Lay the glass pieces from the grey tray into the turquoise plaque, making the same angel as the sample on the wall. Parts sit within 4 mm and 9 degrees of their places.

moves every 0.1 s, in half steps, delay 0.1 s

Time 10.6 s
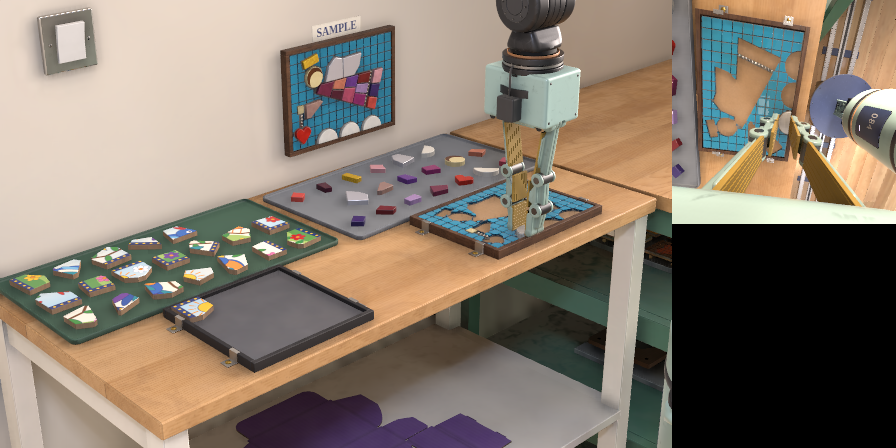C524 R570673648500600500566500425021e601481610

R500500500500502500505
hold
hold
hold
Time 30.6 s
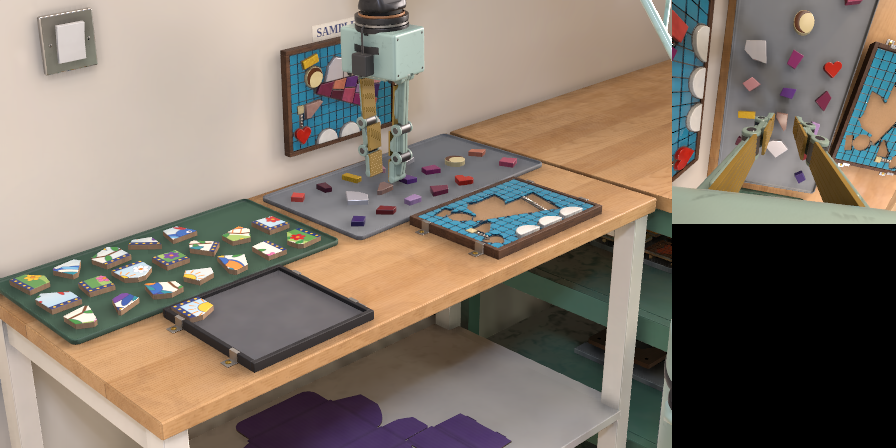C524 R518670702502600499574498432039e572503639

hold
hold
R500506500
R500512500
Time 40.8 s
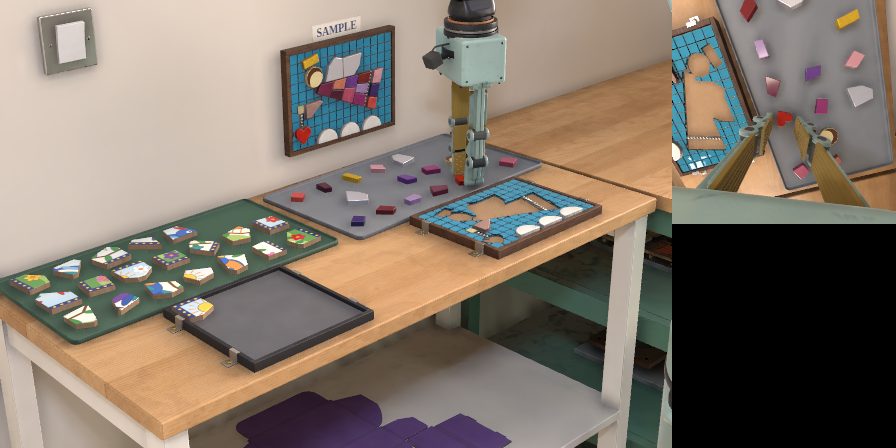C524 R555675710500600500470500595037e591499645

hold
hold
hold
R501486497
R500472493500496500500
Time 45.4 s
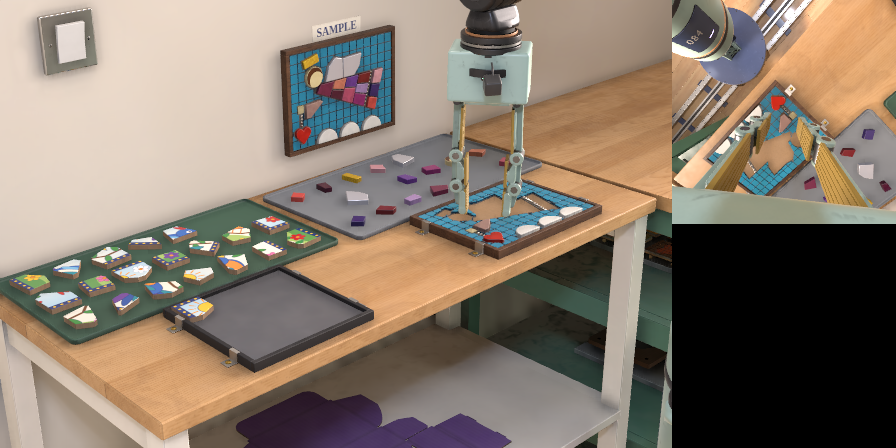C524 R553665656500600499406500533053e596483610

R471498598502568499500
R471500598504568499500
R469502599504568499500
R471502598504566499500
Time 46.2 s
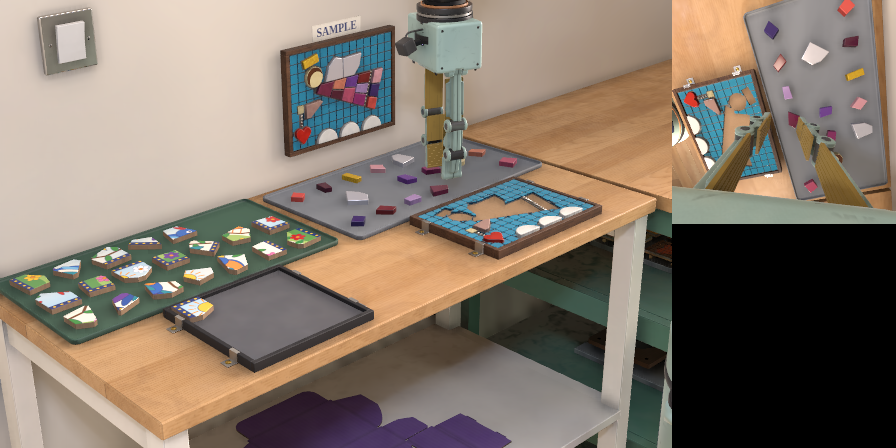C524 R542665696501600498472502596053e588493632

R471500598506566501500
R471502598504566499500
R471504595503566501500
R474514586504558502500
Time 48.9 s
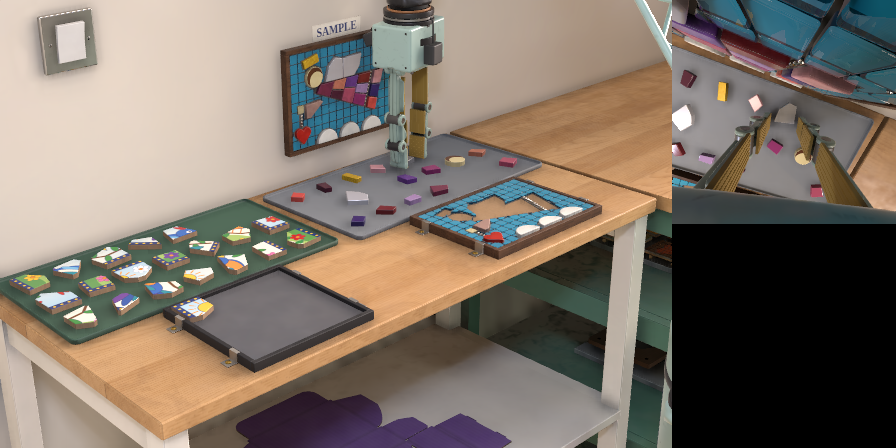C524 R530675733500600500558500581052e578513658

hold
hold
R500500500500500500496
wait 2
R502488499
R503474493
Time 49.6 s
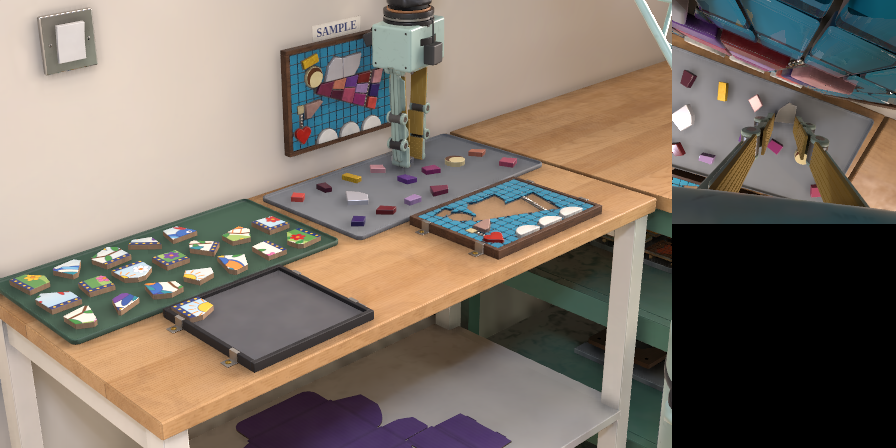C524 R530674733500600500558500581039e578512657

R512460475500502500500
R519458453500504500500
R530466431498508501500
R537480416497510499500
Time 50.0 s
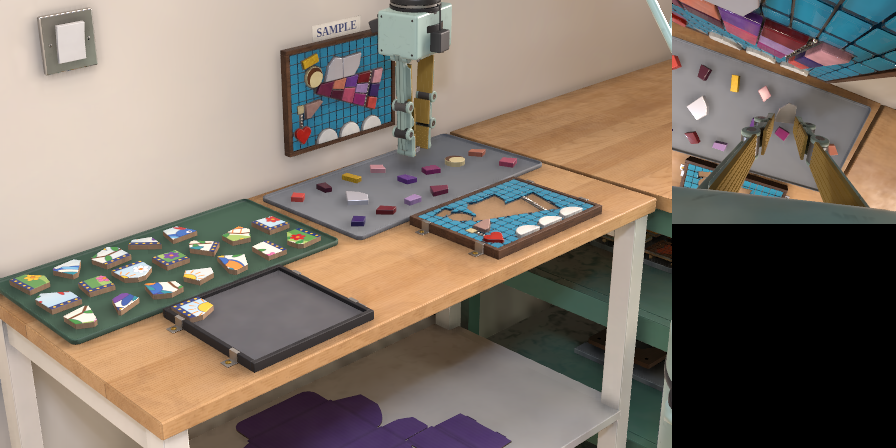C524 R534666724499600501561499579039e583504648

R539494409496510498500
R539496409496508498500
R541500411496508498500
R539500409496510498500
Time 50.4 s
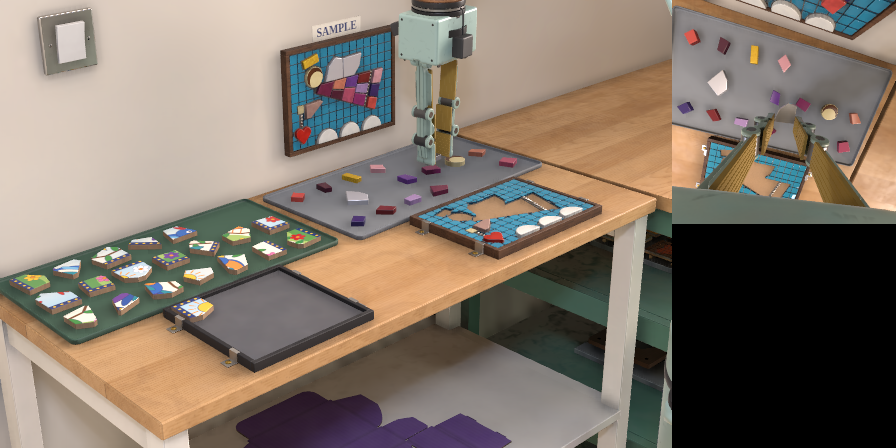C524 R543665705499600502566499575039e589495636

R539500409496510498500
R539498409496510498500
R541500411494510499500
R537502413494508499500
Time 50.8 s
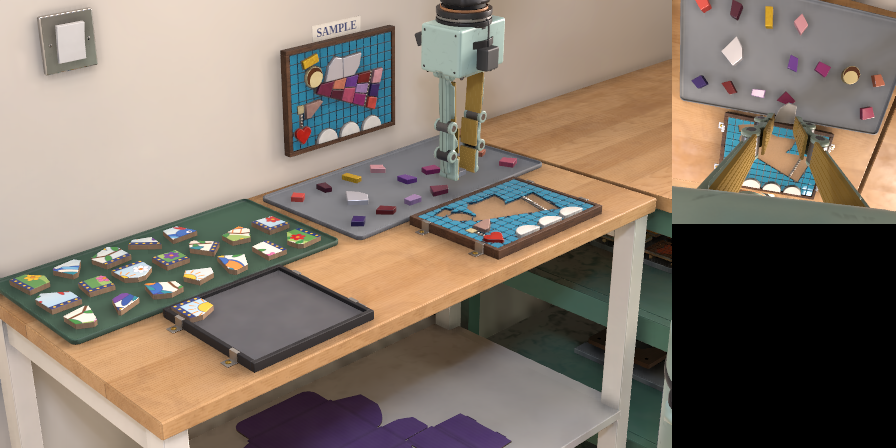C524 R550665688499600502571499570039e593489627

R534510423496508498500
R528516435496506498500
R518522456496504498500
R512518475
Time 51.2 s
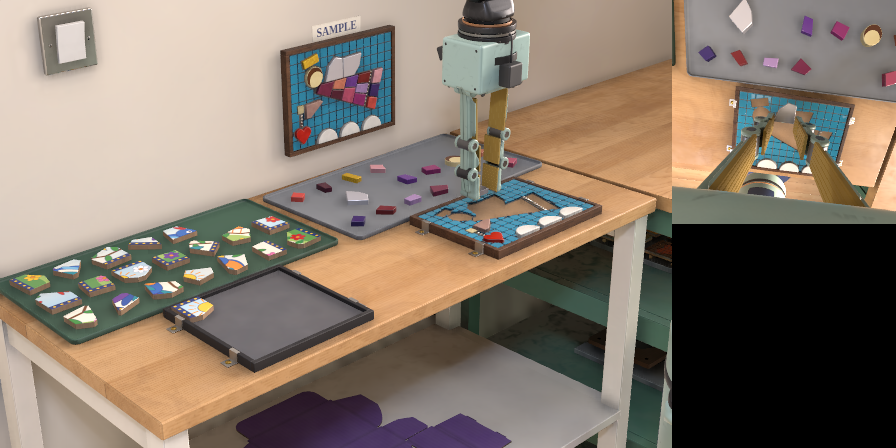C524 R556668672500600502574499567039e596485618

R505510489497502499500
hold
R500500500
hold
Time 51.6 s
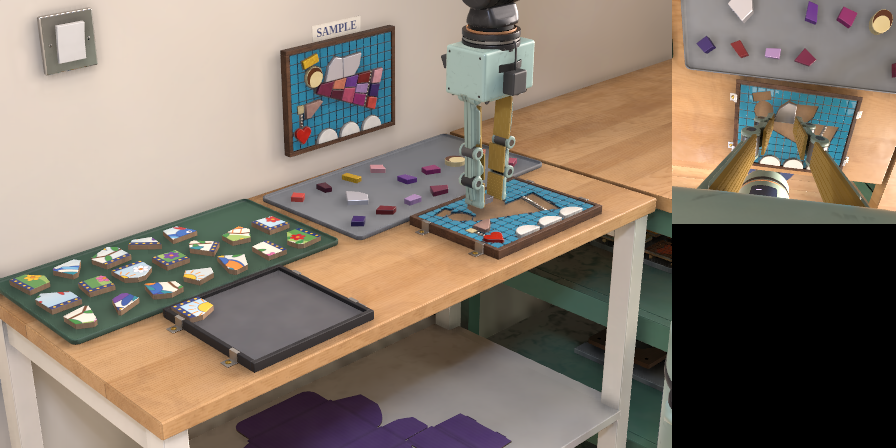C524 R558669670500600500575500566039e596485619

hold
hold
R500506500
R500510500
R500514500500502500500
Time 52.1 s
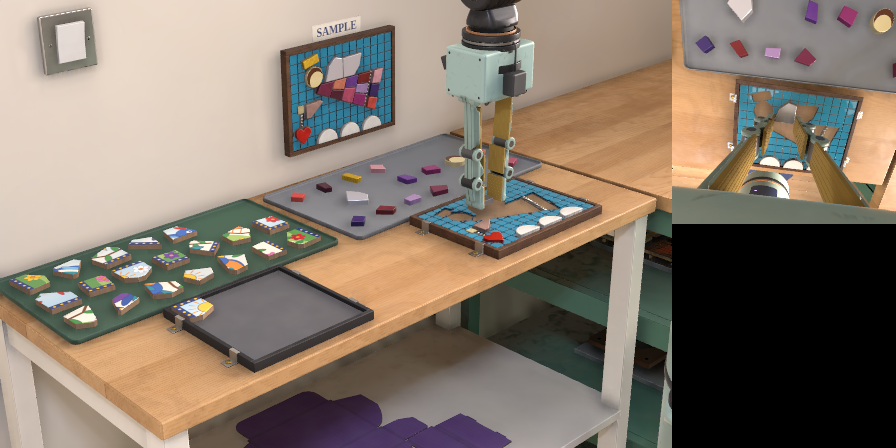C524 R557670670500600500575500566039e595486619

R500514500
R500512500
R500506500
hold
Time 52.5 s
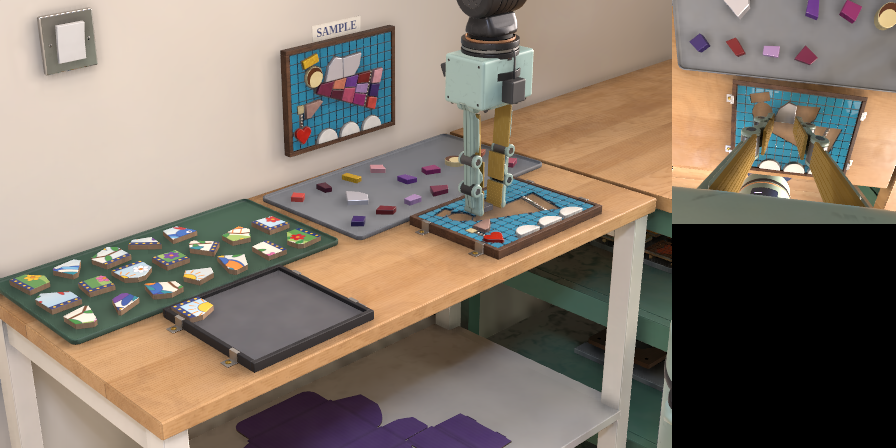C524 R557673670500600500576500565039e594487622

hold
R502500499500500500510
R500500500500500500505
R500500500
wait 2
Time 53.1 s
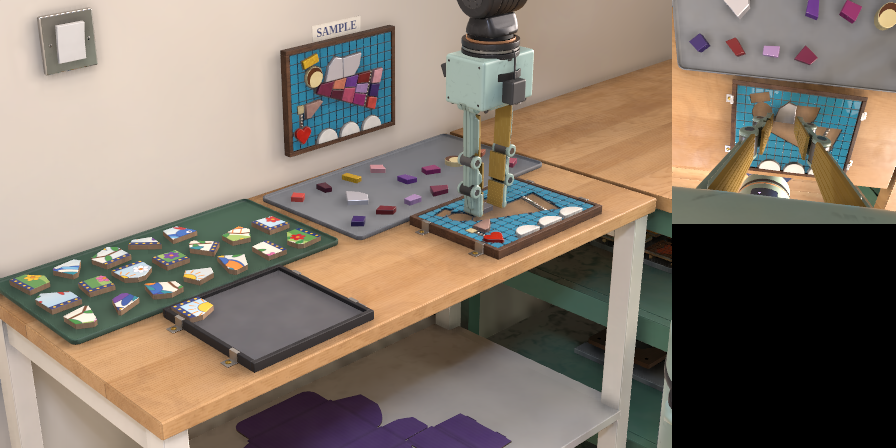C524 R558673670500600500576500565044e594487622

hold
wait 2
R501488502
R503476508500504500496
R509468528500514500500
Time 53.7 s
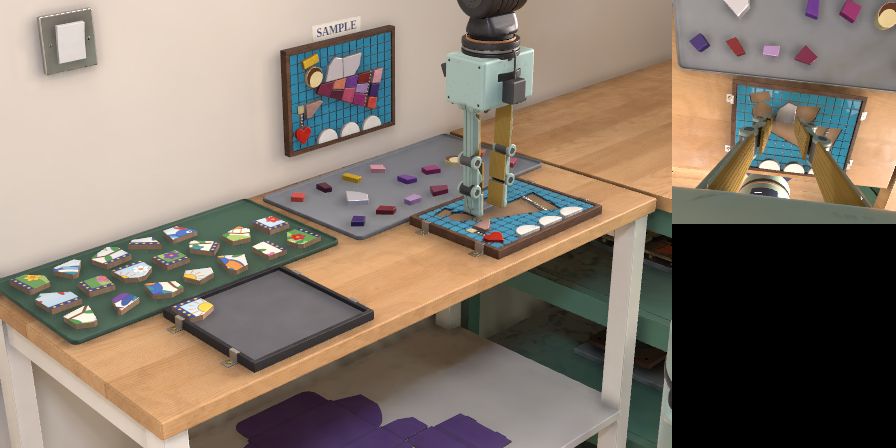C524 R558672670500600500576500565044e594487621

R515470553500528500500
R521476580500542500500
R527484596499550498500
R530496603499554498500
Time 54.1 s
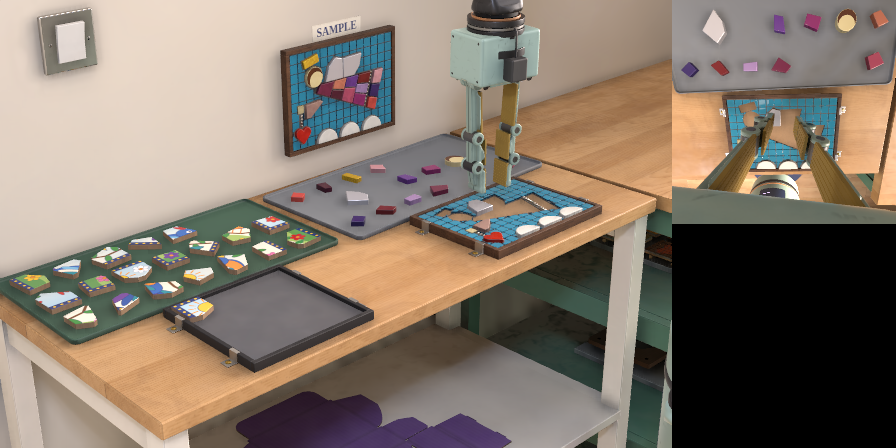C524 R561666680499600500587501549040e599486622

R532500602502556499500
R530502603503556498500
R530502603503556498500
R530502603503554498500
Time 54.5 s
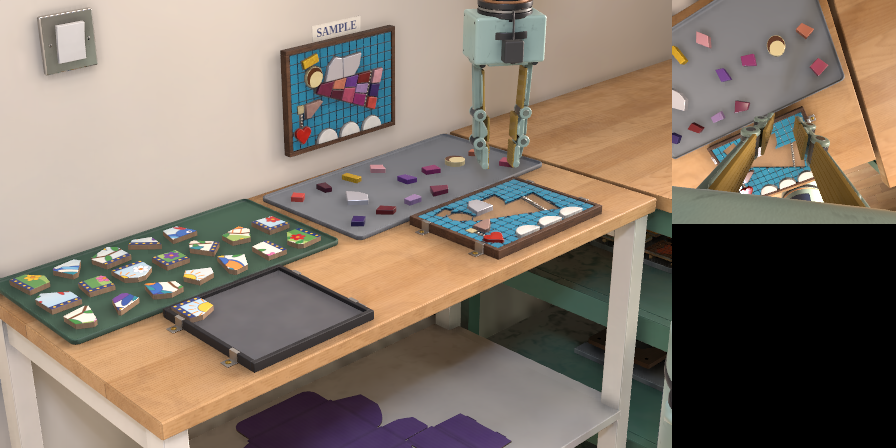C524 R568665705499600498600501505040e602492638

R531504600505554497500
R527514591505548497500
R521526576506538498500
R514530551504526499500
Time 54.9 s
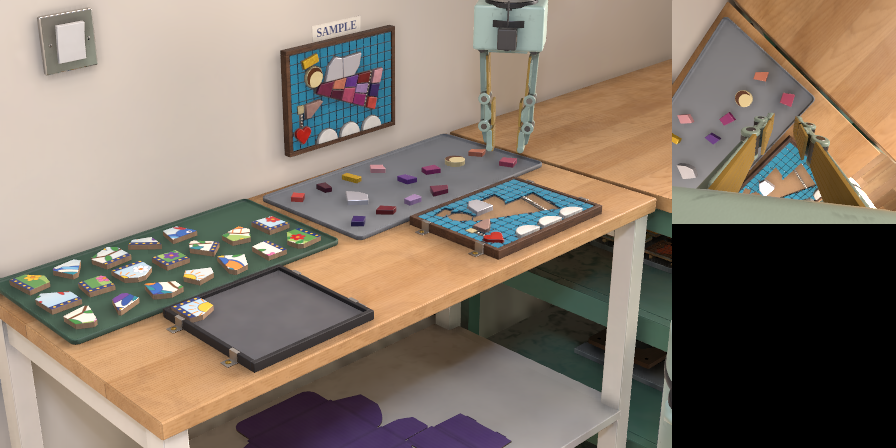C524 R574666725500600498595500468040e604499651

R509526530504516499500
R505514514506508498500
hold
R499502498
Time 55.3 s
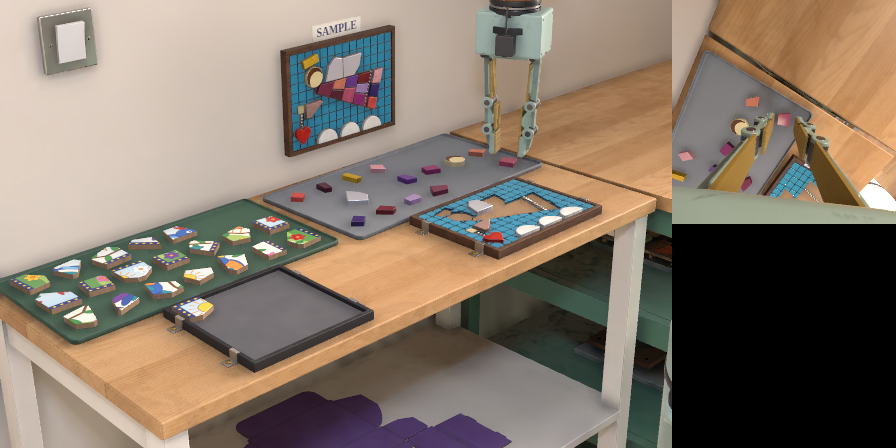C524 R576671731500600499591500458040e604501654

hold
R498500501500500500500
hold
R500504500
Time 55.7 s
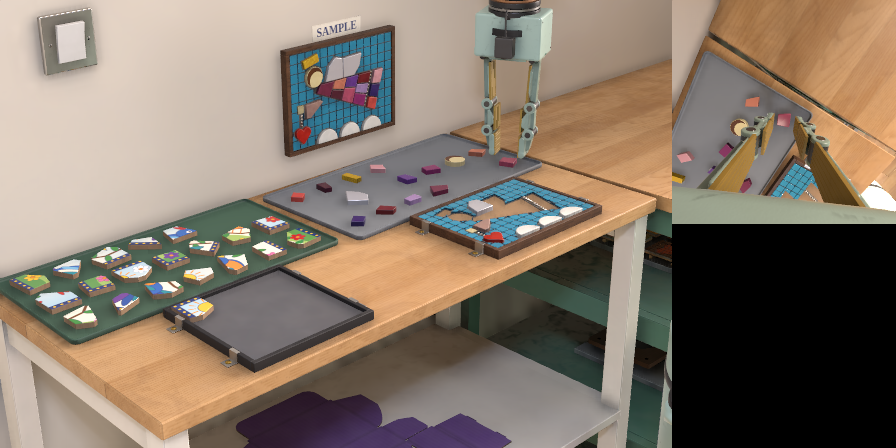C524 R576671731500600500591500458040e604501654

R500510500
R500514500
R500516500
R500514500
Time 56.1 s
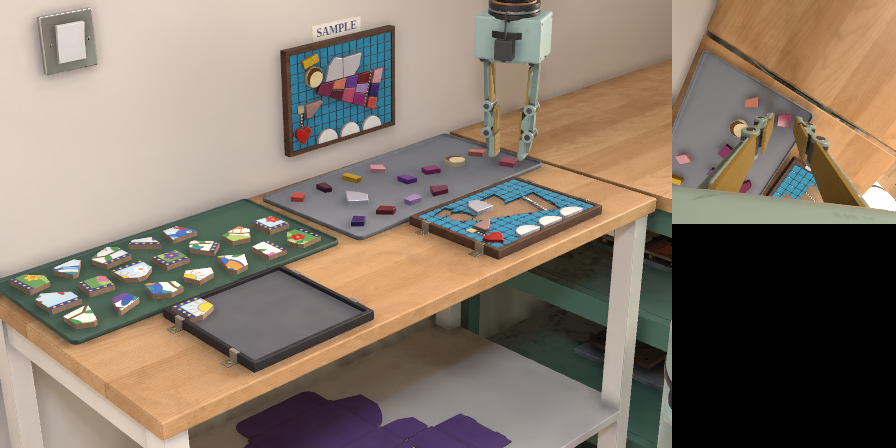C524 R576673731500600500591500458040e603502656

R500510500
R500504500
R500502500
hold
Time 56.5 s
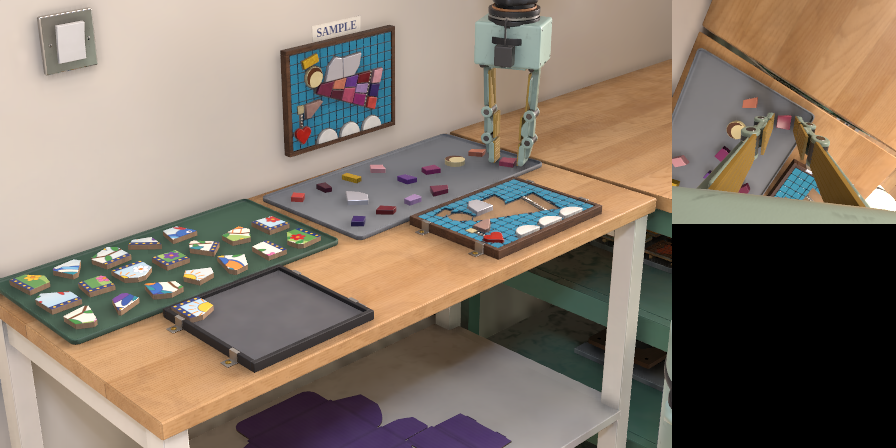C524 R576675731500600500591500458040e603503656

R500500500500500500483
hold
hold
hold
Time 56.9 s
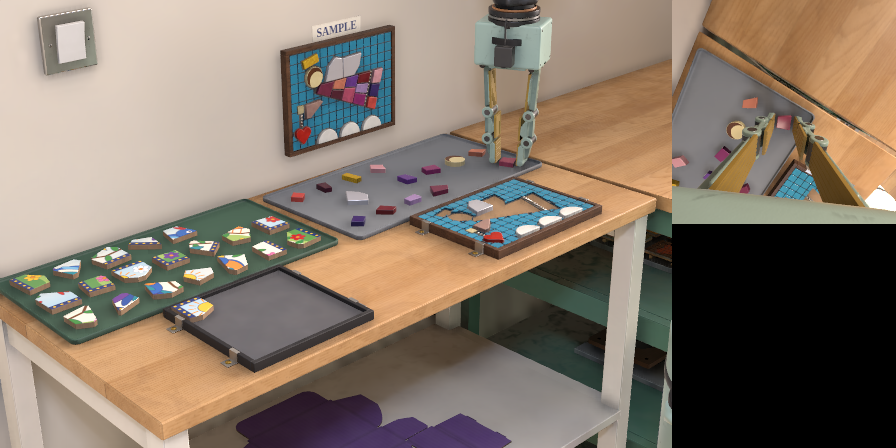C524 R576675731500600500591500458031e603503656

hold
hold
R500500500500500500496
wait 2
R499488498500498500500
R500474493500496500500
R498460472500490500500
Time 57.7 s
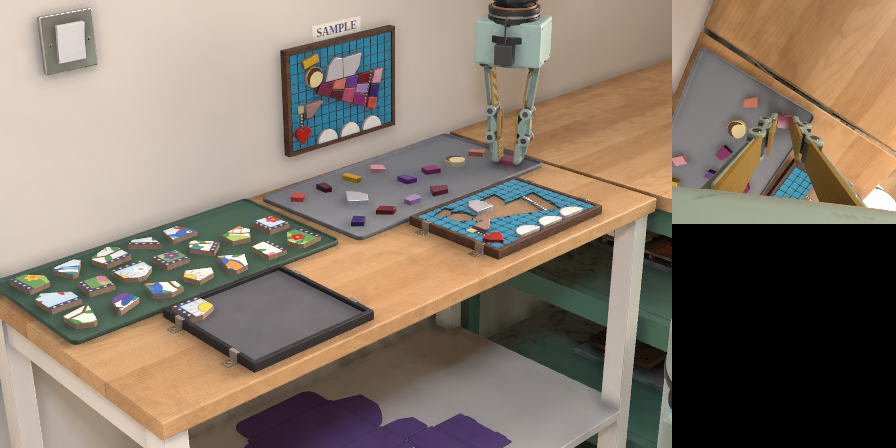C524 R576672730500600500591500459026e603501654

R495458447500480500500
R493466420500470500500
R492480404499464498500
R489492396497462499500
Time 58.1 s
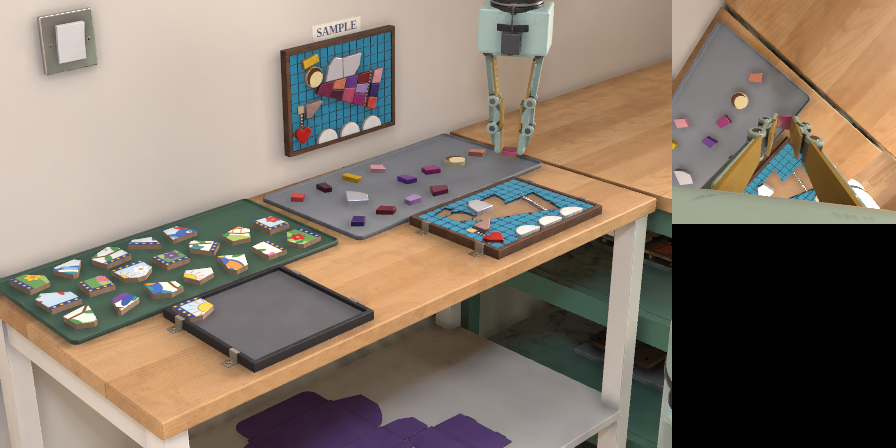C524 R574665715500600502598501479026e605493640

R489498396494462499500
R490500398494460499500
R490500398494460499500
R492500394496462501500
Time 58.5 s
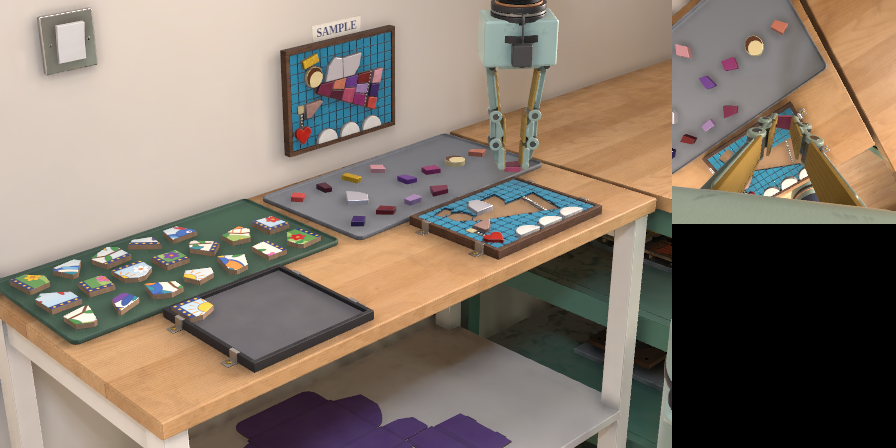C524 R572665693501600502600499508026e604487627

R490502398496462501500
R491510409496466501500
R492520425493472500500
R495522450493482500500
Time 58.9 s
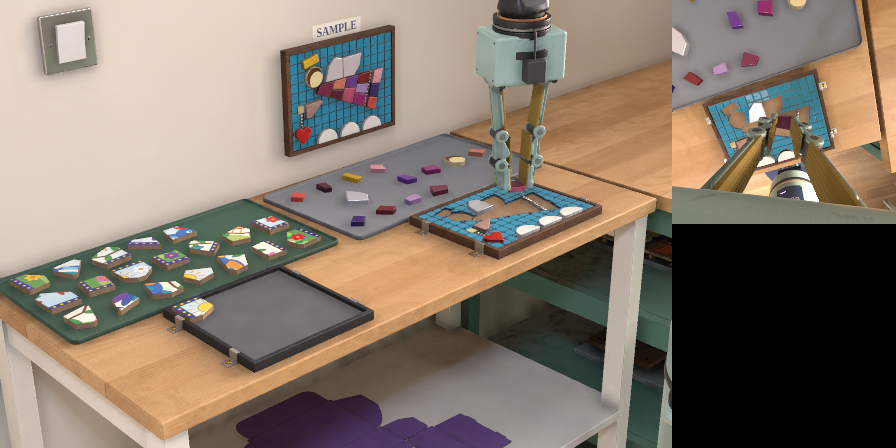C524 R570667673500600502595499533026e603483617

R497518471496490501500
R498512487
R501506497498498501500
hold
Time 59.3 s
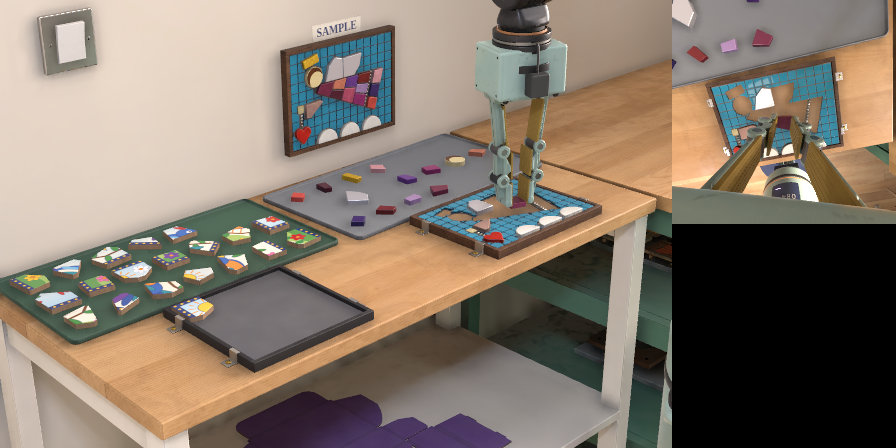C524 R569670669500600500593500537026e602484618

hold
R499504498
R499510498
R500514500
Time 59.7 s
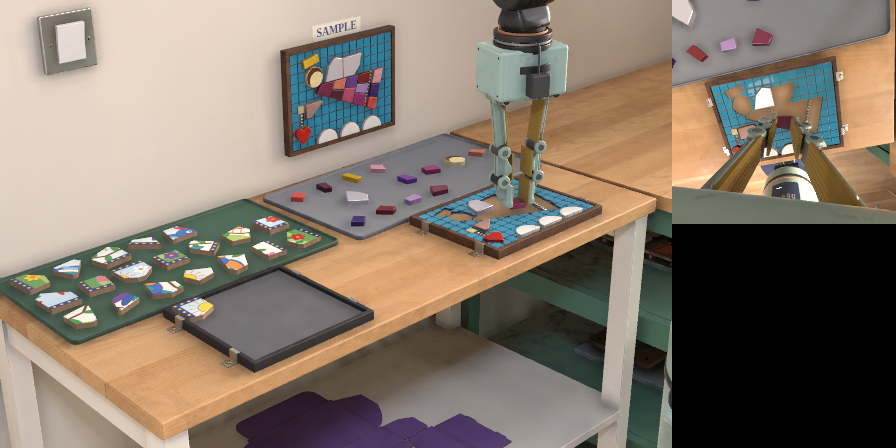C524 R569671669500600500593500537026e601484619

R500514500
R500510500
R500506500
hold
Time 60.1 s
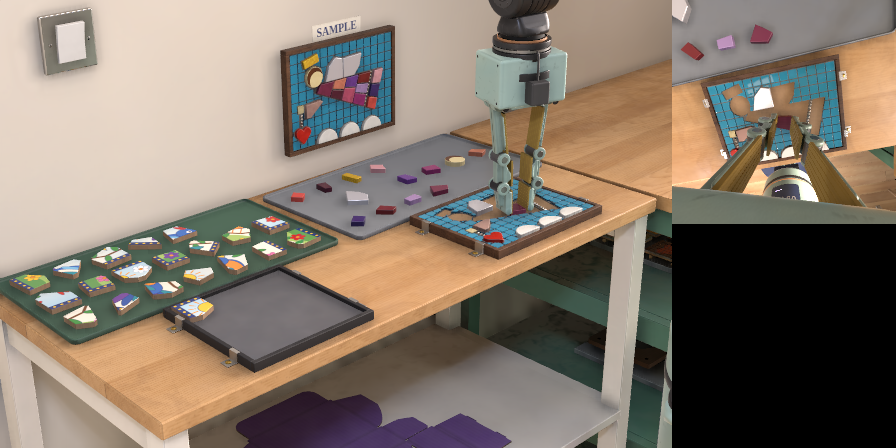C524 R569673669500600500593500537026e600485621

hold
R500500500
hold
R500500500500500500510
R500500500500500500505
hold
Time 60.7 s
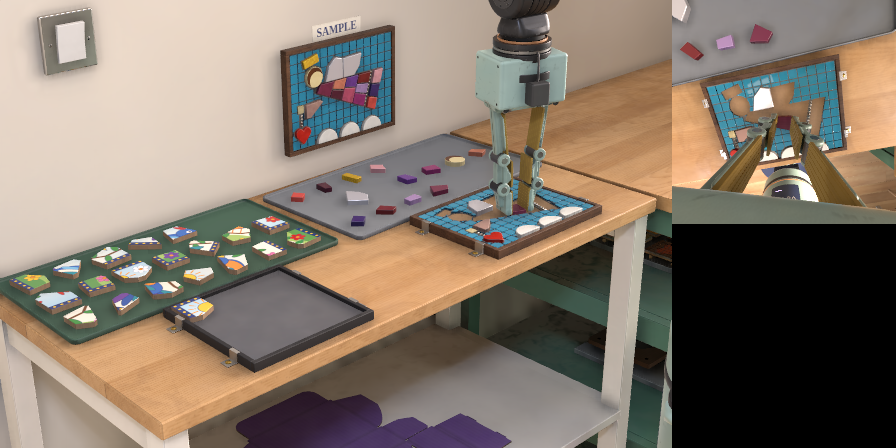C524 R569673669500600500593500537026e600485621

hold
hold
hold
R501488502
R500474507500500500518
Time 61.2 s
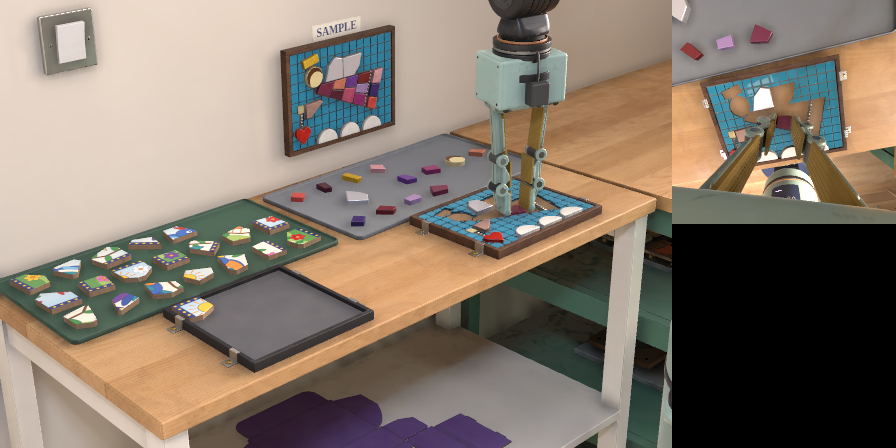C524 R569672669500600500593500537031e601485620

R498466528
R494470555
R492478583
R492486601500502500500
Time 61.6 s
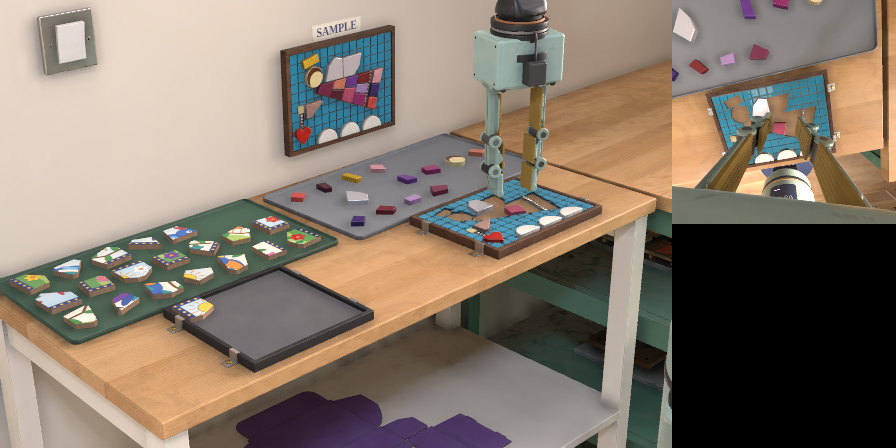C524 R569666680500600500593500537049e603485621

R490496609
R492500608502502499500
R492502608
R492502608504502499500
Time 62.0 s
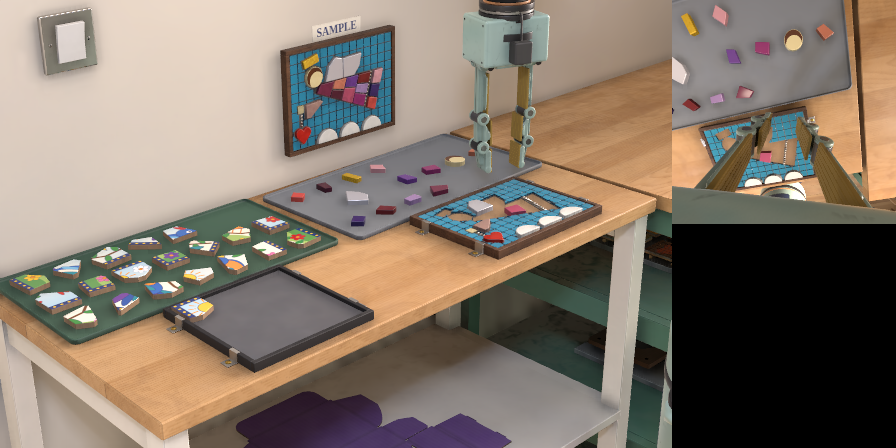C524 R567665702500600498593501536049e601491635

R490502609
R491502611504502499500
R491502611
R491504606504502499500
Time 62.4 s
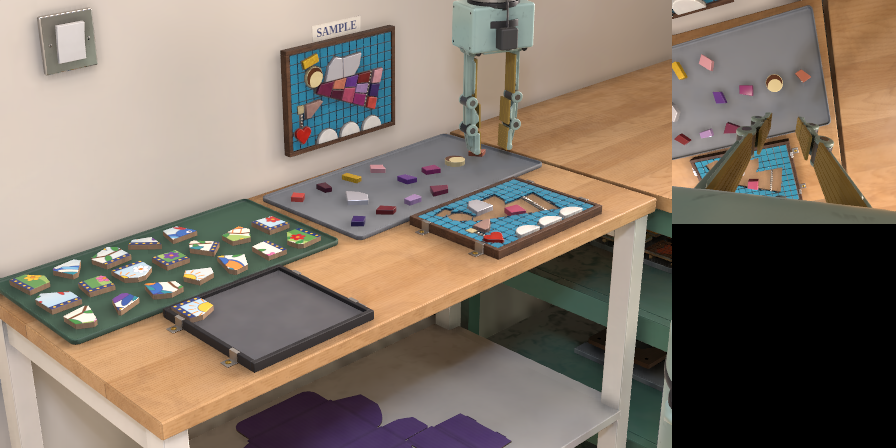C524 R565665726500600498594500535049e599499649

R492514593506502501500
R493526578506502501500
R498528553
R498526533
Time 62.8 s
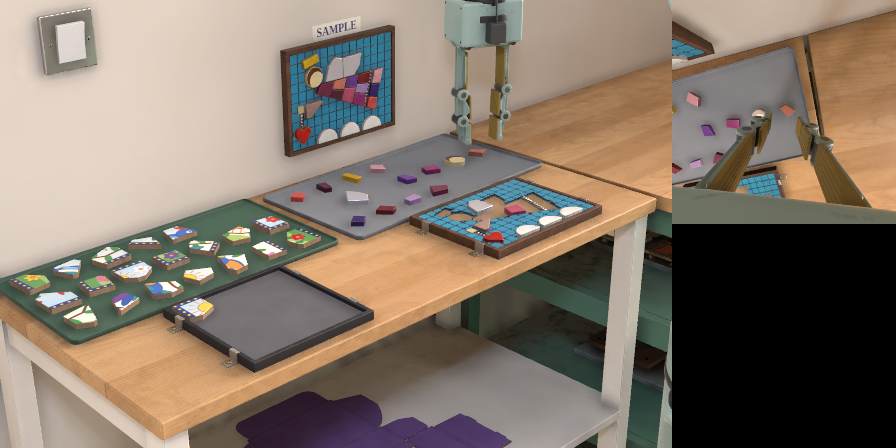C524 R564669742500600498594500534049e597507661

R500514514
hold
hold
hold
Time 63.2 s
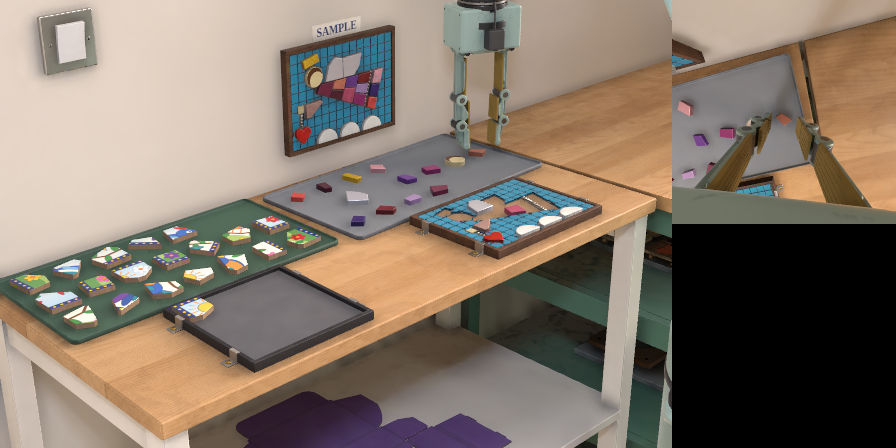C524 R564671744500600499594500534049e597509662

R498508501
R500512500500502500500
R500516500
R500514500
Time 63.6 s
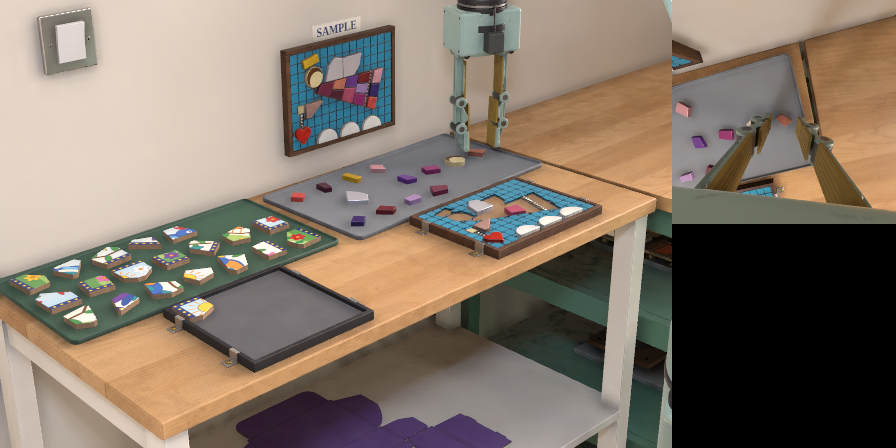C524 R564672744500600500594500533049e597509662

R500512500
R500508500
hold
R498502501
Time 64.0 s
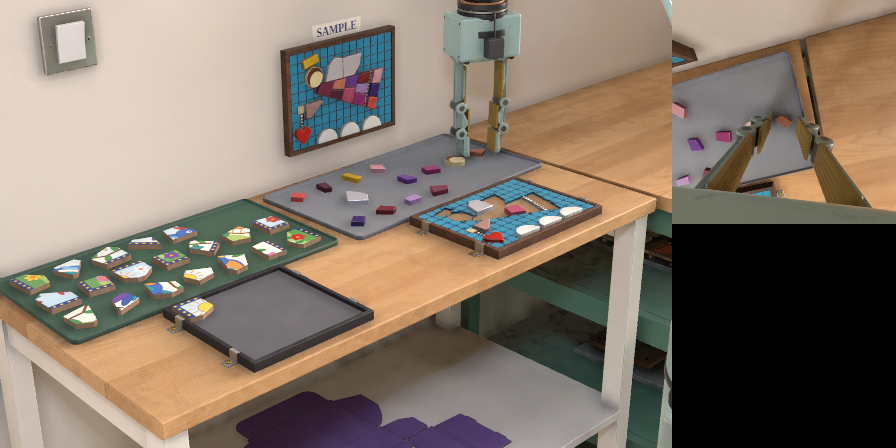C524 R564675744500600500594500533049e596510664

R500500500500500500482
R500500500
hold
hold
hold
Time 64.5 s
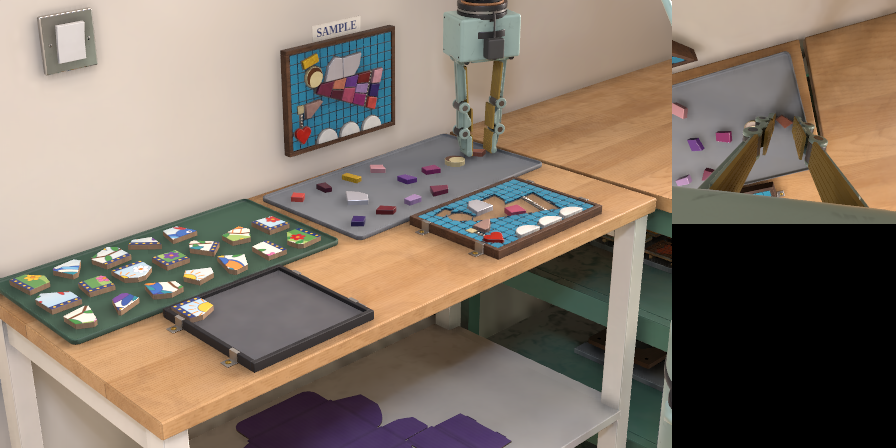C524 R564675744500600500594500533035e596510664

hold
R500500500500500500495
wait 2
R499488498
R500474493500498500500
R499460471500490500500
R498458445500482500500
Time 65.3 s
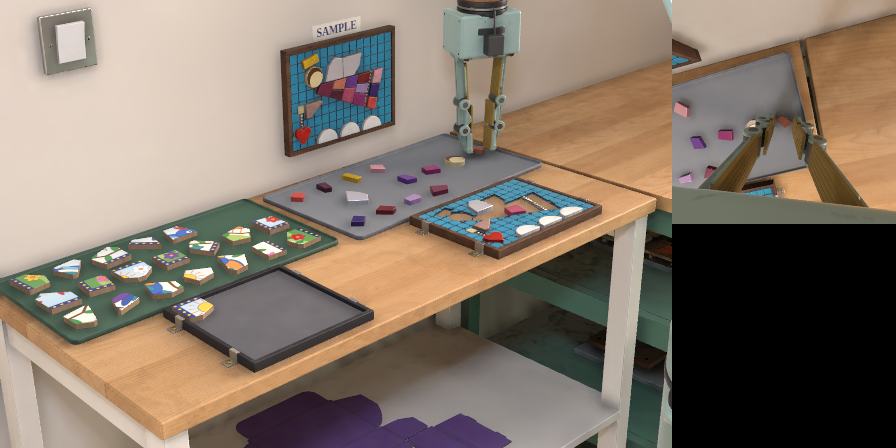C524 R564672743500600500594500533034e597509662

R499468418500476500500
R501480402499470498500
R498492395496466498500
R498496395494466499500
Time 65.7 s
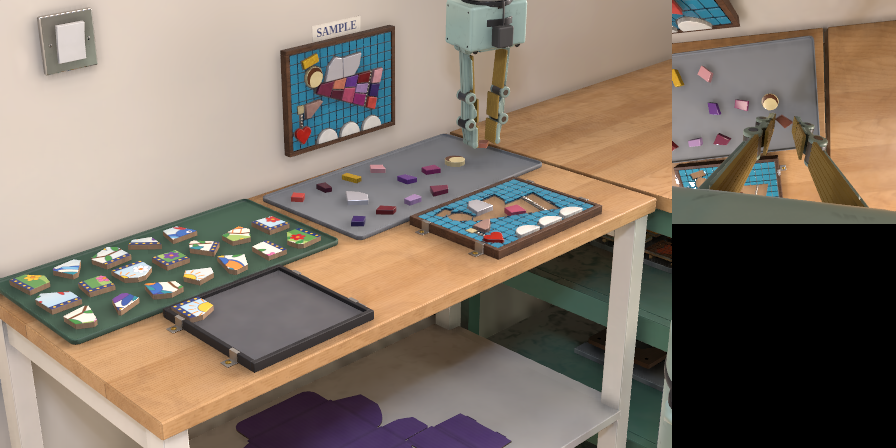C524 R563665728500600502587499549034e598499649

R499500396494466499500
R499500393496468501500
R499500393496468501500
R499500393494466499500
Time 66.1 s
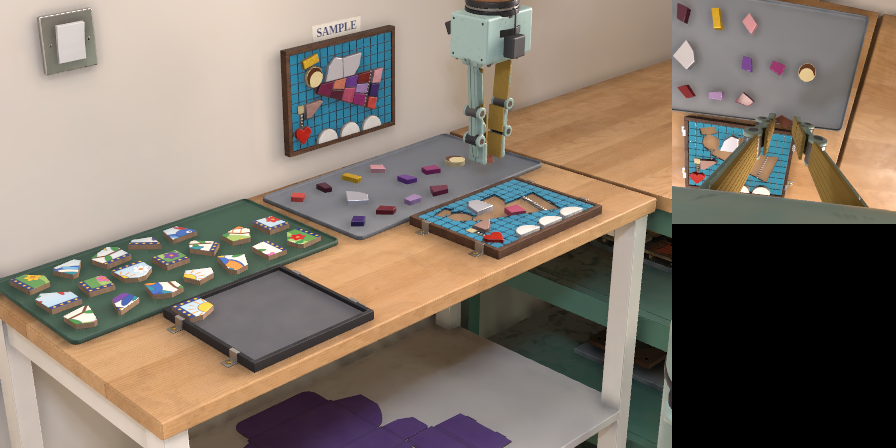C524 R563665705500600502572499569034e599491635

R498500395494466499500
R499502396494468499500
R499510408496472501500
R499518425496476501500
